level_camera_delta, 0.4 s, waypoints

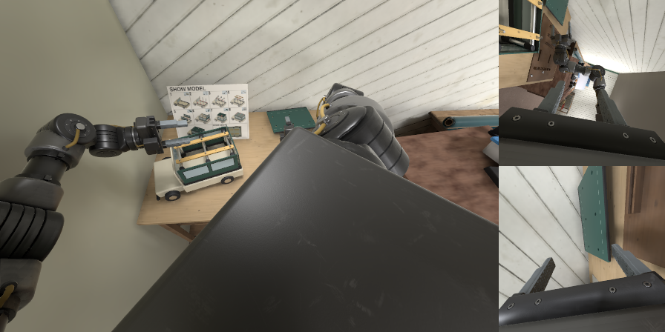R 205 667 667, 7 32 94, 16 93 -33, 102. L -205 399 380, 92 19 33, 16 -98 12, 60. Base. Head -52 57. Camera 787, 0 84 54, 100 0 0

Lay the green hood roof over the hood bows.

R521516509510514508500 L500500500 B500500500 E500500
